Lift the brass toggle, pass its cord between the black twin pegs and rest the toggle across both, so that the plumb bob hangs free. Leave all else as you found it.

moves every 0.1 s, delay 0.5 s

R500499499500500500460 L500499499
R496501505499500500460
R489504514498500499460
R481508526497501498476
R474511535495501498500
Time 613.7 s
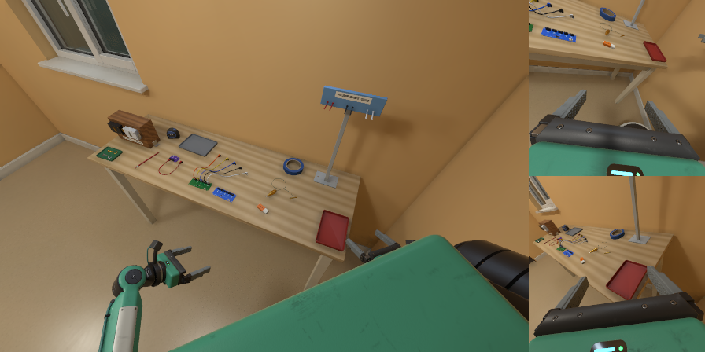C549 R587678335467539586594510531110e568642203 L446692323565556551571478434110e433657204

R471513541494501497500
R470514542493501497500
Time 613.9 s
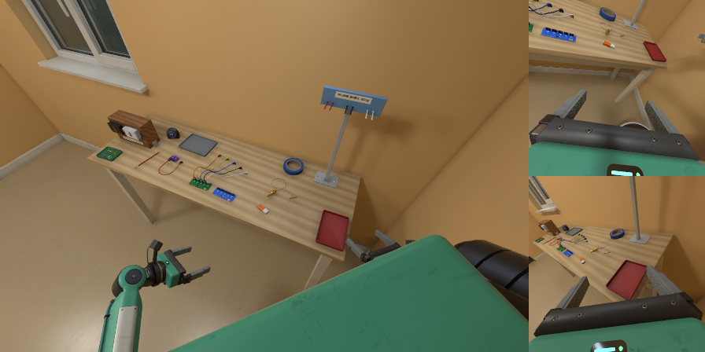C549 R586678336467539586594510531086e568642204 L446692323565556551571478434110e433657204

R470514541493501497500
R470514540493501497500
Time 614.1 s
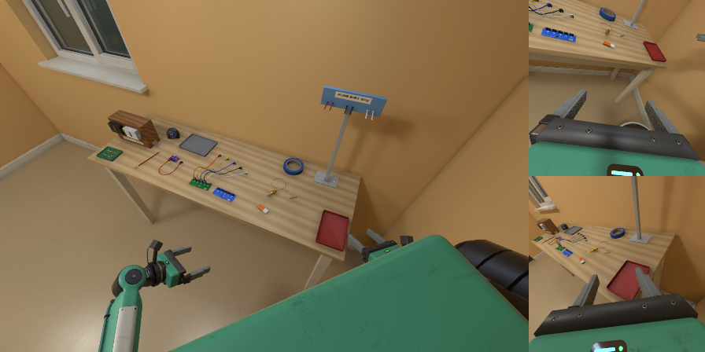C549 R582680341468542585595510531062e567645208 L446692323565556551571478434110e432657204

R471515540493501496500
R471516540492501496500
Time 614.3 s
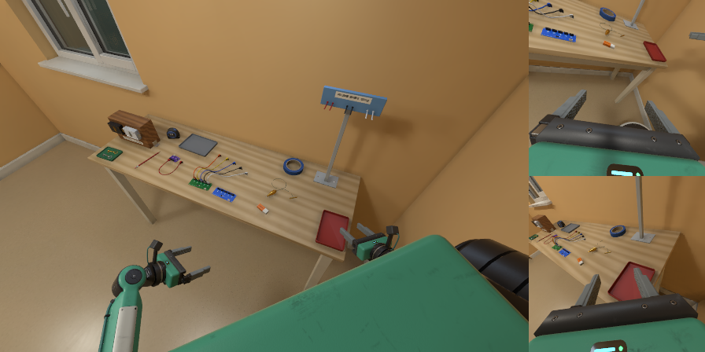C549 R576683350469546583595509530062e565649215 L446692323565556551571478434110e433657204

R471517540491501496500
R472518540491501496500
